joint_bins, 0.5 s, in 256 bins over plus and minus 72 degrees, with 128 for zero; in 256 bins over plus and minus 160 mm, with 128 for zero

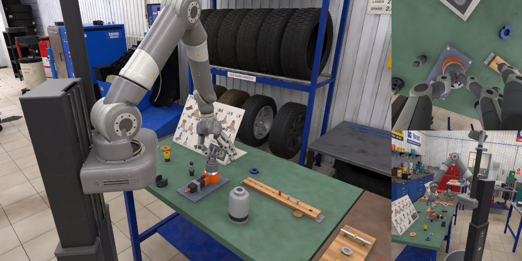R joints -34 36 16 120 -45 32 93, 394 328 135, 11 -5 -99, 93 -36 12, 0, tips 0 -12 176, 30 95 176, 0 11 178, -30 95 176. Torso joints 919. Base. Camera 229 -784 752, 8 91 -40, 100 -9 -2

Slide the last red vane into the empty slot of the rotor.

128 128 128 128 128 128 128 20 128 123 128 128 143 119 128 133 128 128 141 121 128 128 128 128
